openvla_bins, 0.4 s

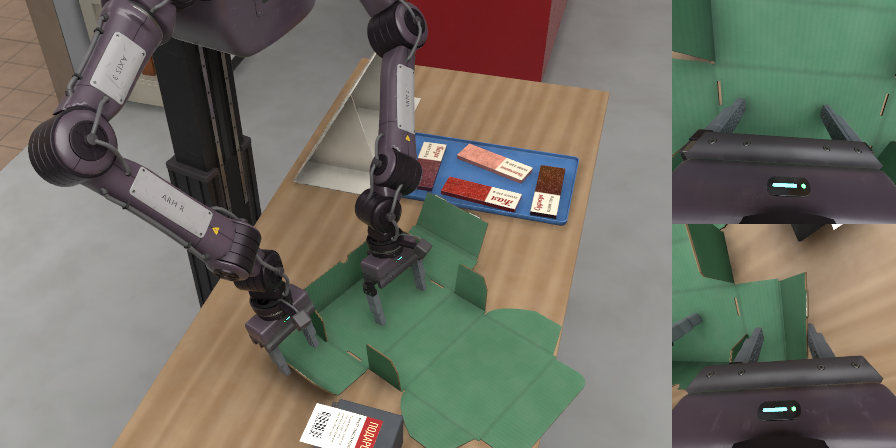R -66 228 1416, 28 74 61, -68 60 -42, 61. L 125 148 1565, 23 84 50, -70 50 -51, 110. Base. Camera 1168, -5 -75 -66

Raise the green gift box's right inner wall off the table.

131 132 133 106 120 138 1 128 128 128 128 128 128 255 128 128 128
